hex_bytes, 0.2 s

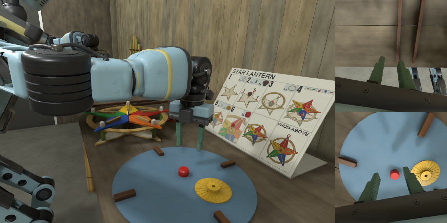R 68 260 523, 1 100 0, 88 -1 -48, 50. L -424 181 1169, -1 100 0, 25 0 -97, 28. Base. Camera 338, 1 30 95, 100 -3 0

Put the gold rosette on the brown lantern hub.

6B5A2F8708127FCA4C8B0800800800800800800BF6800800800
